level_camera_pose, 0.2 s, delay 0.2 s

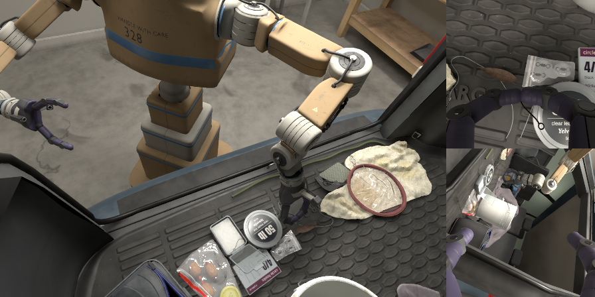R -391 583 464, 95 1 -32, 13 -91 38, 112, tips 0 -65 146, 0 64 147. L 257 721 270, 29 88 -38, -80 1 -60, 0, tips 0 7 130, 0 -5 131. Camera 800, 5 82 57, 100 -6 0
R402646366595501468513409538112t500500500i500500500 L564680317529588462420501440000t500500500i500500500

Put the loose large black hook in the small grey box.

R402646366595500468513409539112 L541680320527588462418501443000t500494496i500510493
